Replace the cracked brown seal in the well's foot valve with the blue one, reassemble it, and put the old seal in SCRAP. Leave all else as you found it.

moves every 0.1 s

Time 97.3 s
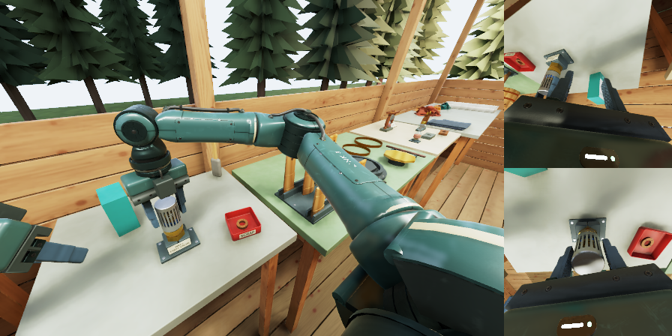C529 R449576329500600500562500578053e522530342 L422563296500588548400500499053e374519212

R500500500500444500500
R500500500500448500500e498502500
R500500500500467500500
R500499500500488500500
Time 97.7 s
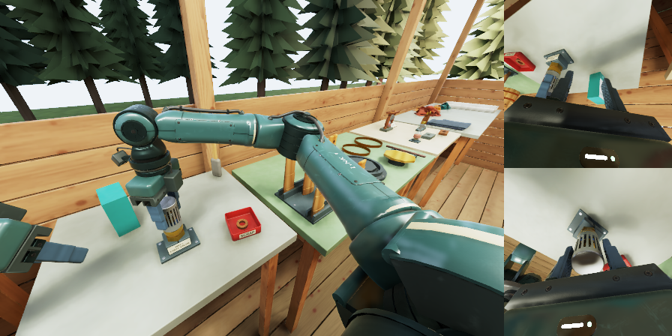C529 R449576329500600500507500600053e522531342 L422563296500588548400500499053e374519213

R500500500500498500500
R500500500500500500483
hold
hold
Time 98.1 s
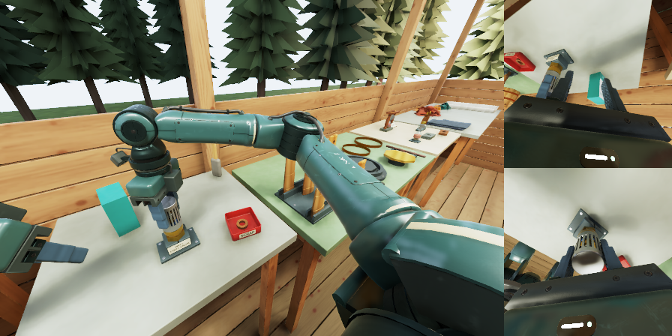C529 R449576329500600500507500600045e522531342 L423563296500588548400500499053e374519213

hold
hold
hold
R500500501500523500500
R500500501500546500500
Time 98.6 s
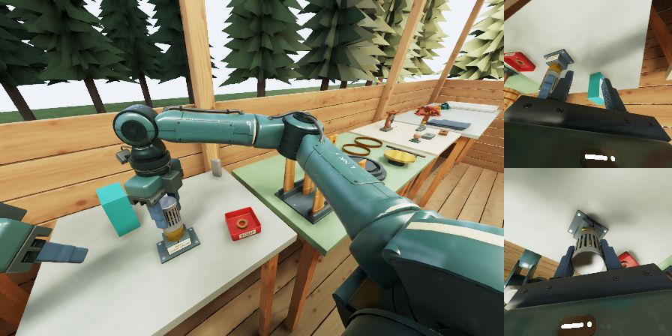C529 R449576329500600500529500596045e522531342 L422563296500588548400500499053e374519213

R500500501500556500500e500494499
R500500500500557500500
R500500500500557500500
R500500500500557500500e501494499
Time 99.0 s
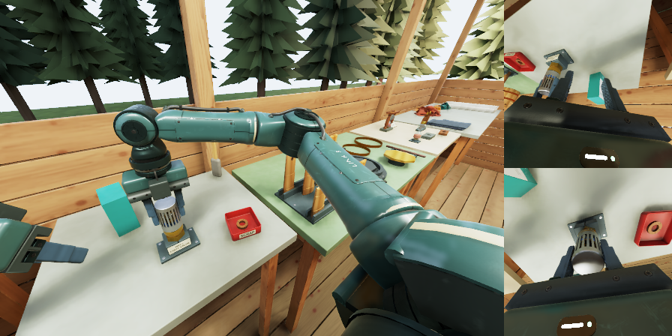C529 R449576329500600500590500543045e522529342 L422563296500588548400500499053e374519212

R500500500500556500500
R500500500500556500500
R500501500500557500500e500495499
R500501500500557500500
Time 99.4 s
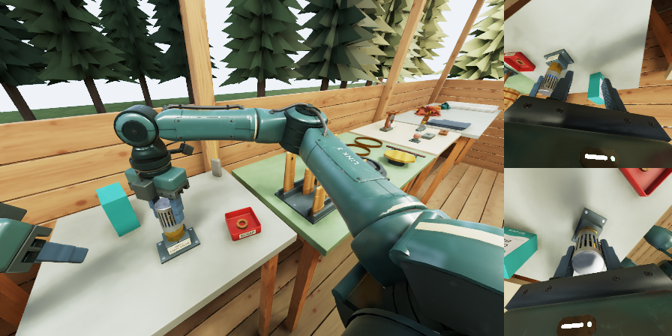C529 R449576329500600500592500462045e523527342 L422563296500588548400500499053e374519213

R500501500500557499500e500492498
R500501500500557499500
R500501500500556499500
R500501500500556499500e500493498
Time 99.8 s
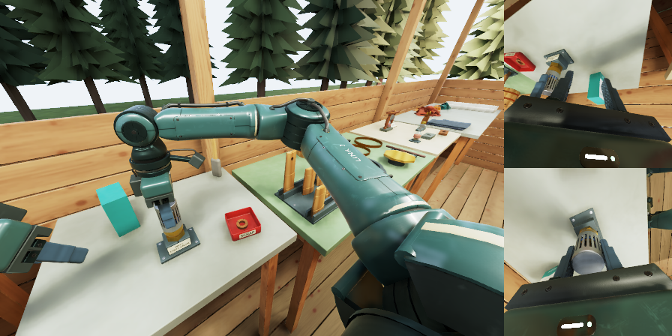C529 R449576329500600500534501406045e523524341 L422563296500588548400500499053e374519213

R500501500499557499500
R500501500499557499500e500491497
R500501500499557499500
R500501500499557499500
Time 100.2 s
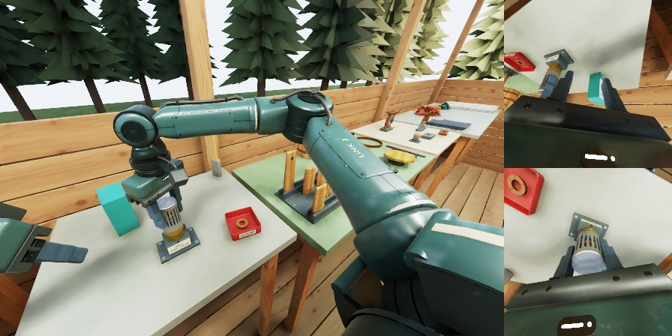C529 R449576329500600501453501412045e523520340 L422563296500588548400500499053e374519213

R500501500499556499500e499492497
R500501500499557500500
R500501500499556500500
R500501500499556500500e499490496
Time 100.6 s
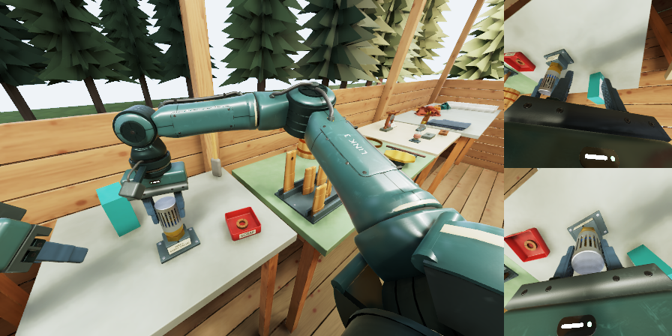C529 R449576329500600501403500476045e523517339 L422563296500588548400500499053e374519213

R500501499499556500500
R500501499499557500500
R500501499499557500500
R500501499499556500500e499490495
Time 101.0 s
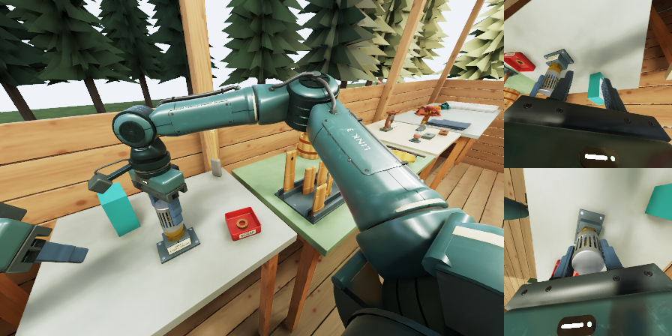C529 R449576329500600501417500556045e523513337 L422563296500588548400500499053e374519213

R500501499499556500500
R500501499499553500510
R500501499499533500508
R500501500500513500500
